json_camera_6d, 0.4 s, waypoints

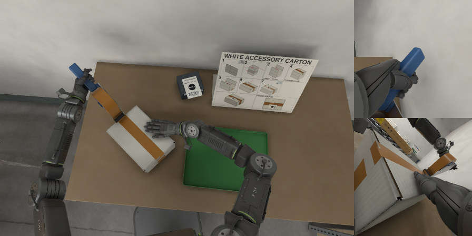R -70 72 1036, -32 20 93, -94 -22 -28, 26, tips 47 87 62, 23 122 80, 4 130 84, -15 122 82, -33 104 71. L -359 -198 900, 65 -76 8, 57 41 -71, 0, tips 26 -58 85, 17 -43 99, 5 -24 70, -7 -19 70, -17 -26 71. Base. Camera 1066, 0 -32 -95
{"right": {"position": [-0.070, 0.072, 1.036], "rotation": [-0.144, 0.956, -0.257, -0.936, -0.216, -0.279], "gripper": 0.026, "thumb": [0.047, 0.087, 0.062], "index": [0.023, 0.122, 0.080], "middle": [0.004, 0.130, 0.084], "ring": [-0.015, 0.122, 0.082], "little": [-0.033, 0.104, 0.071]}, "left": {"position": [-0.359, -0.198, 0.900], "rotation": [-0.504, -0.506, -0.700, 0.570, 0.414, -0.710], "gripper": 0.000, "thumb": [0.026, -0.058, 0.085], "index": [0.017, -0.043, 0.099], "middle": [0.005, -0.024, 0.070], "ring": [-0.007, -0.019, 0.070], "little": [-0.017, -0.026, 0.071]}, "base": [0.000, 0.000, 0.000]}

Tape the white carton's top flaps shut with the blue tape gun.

{"right": {"position": [-0.067, 0.074, 1.043], "rotation": [-0.145, 0.953, -0.265, -0.944, -0.213, -0.251], "gripper": 0.011, "thumb": [0.046, 0.087, 0.062], "index": [0.023, 0.115, 0.086], "middle": [0.003, 0.117, 0.097], "ring": [-0.014, 0.118, 0.086], "little": [-0.034, 0.104, 0.071]}, "left": {"position": [-0.378, -0.211, 0.908], "rotation": [-0.525, -0.513, -0.679, 0.563, 0.389, -0.729], "gripper": 0.000, "thumb": [0.026, -0.076, 0.058], "index": [0.017, -0.036, 0.097], "middle": [0.005, -0.025, 0.065], "ring": [-0.006, -0.020, 0.065], "little": [-0.014, -0.024, 0.064]}, "base": [0.000, 0.000, 0.000]}
